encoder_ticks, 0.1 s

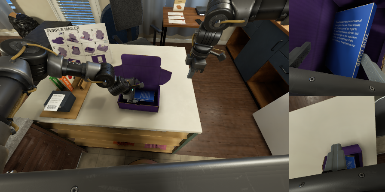R joints 112 32 -117 102 -72 16 78, 533 -257 251, 0 0 -100, -98 18 0, 0. L joints 87 16 -118 100 -32 -30 -122, 568 16 94, 44 -38 -81, -84 15 -53, 110. Torso joints 795. Base. Camera 122 -4 680, 57 -3 -82, -6 -100 0
3326,2411,720,3207,1230,2227,2939,0,3032,2226,703,3184,1688,1703,655,110,795,0,0,2048

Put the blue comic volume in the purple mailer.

3326,2411,720,3208,1230,2227,2939,0,3043,2167,710,3117,1575,1771,737,110,795,0,0,2048
